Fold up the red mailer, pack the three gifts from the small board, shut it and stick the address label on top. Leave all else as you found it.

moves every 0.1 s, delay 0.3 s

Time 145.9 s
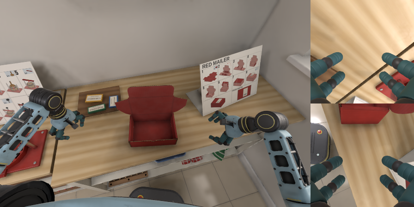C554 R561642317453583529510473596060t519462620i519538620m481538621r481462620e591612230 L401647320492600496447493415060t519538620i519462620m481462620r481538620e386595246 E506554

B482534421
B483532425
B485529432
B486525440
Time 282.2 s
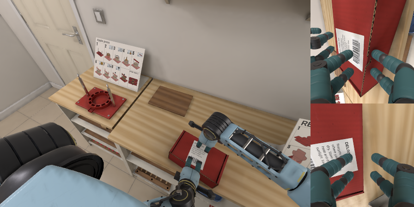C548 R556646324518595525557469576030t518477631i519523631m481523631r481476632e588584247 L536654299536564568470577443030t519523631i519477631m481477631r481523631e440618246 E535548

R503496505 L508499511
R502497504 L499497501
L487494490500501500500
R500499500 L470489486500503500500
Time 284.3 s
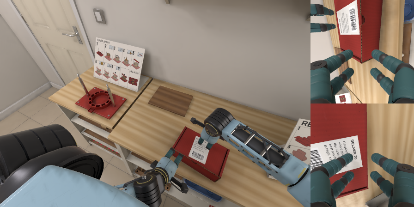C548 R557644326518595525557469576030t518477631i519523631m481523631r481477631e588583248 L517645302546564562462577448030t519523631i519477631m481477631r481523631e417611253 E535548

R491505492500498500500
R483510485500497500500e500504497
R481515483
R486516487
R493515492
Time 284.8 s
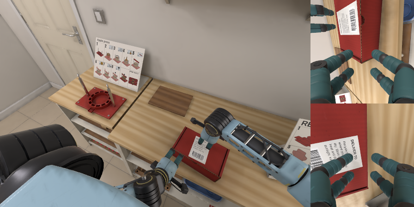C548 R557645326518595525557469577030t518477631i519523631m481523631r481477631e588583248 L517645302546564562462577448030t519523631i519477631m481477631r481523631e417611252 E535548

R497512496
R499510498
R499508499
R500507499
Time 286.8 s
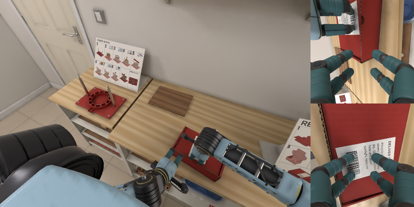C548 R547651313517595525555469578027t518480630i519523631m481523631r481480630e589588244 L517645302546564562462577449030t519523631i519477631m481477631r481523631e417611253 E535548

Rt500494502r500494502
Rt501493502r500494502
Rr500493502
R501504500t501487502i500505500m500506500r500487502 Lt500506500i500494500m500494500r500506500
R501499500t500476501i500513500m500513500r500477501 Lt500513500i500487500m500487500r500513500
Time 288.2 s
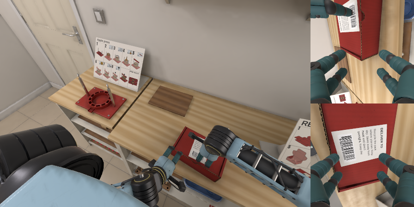C548 R555644309517595525555469578063t519457631i519536631m481535631r481457631e594585240 L514645304546564562462577448055t519536631i519464631m481464631r481536631e415610253 E535548

R560473470 L482499511
R557475471r500501500
R542481478 L495500502
R525489486
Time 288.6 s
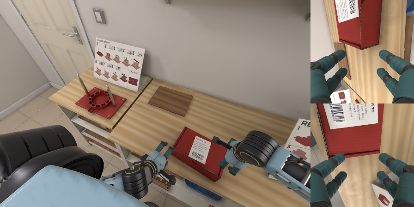C548 R572636300517595526555469578056t519463631i519536631m481535631r481463631e606579226 L507645309546564561462577448055t519536631i519464631m481464631r481536631e408606257 E535548

hold
hold
hold
hold
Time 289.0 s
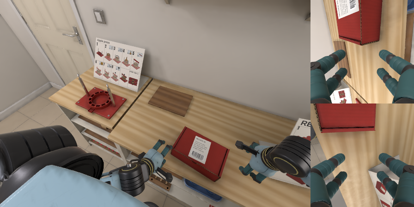C548 R585630294517595526555469578056t519464631i519536631m481535631r481463631e612573214 L505645310546564562462577449055t519536631i519464631m481464631r481536631e405605259 E535548

hold
hold
hold
hold
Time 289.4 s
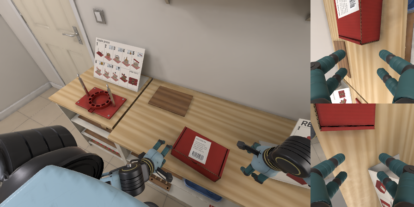C548 R585630294518595525555469578056t519464631i519536631m481535631r481463631e612573213 L505645310546564562462577449055t519536631i519464631m481464631r481536631e406605259 E535548

hold
hold
hold
hold
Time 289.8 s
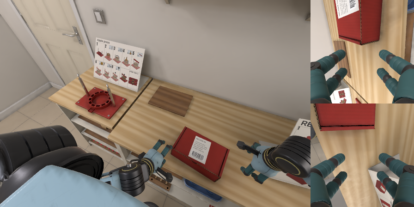C548 R585630294518595525555469578056t519464631i519536631m481535631r481463631e612573213 L505645310546564562462577448055t519536631i519464631m481464631r481536631e406605259 E535548

hold
hold
hold
hold
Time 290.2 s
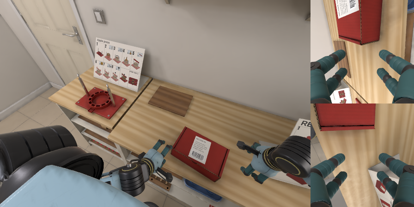C548 R585630294518595525555469578056t519464631i519536631m481535631r481463631e612573213 L505645310546564562462577448055t519536631i519464631m481464631r481536631e406605259 E535548

done
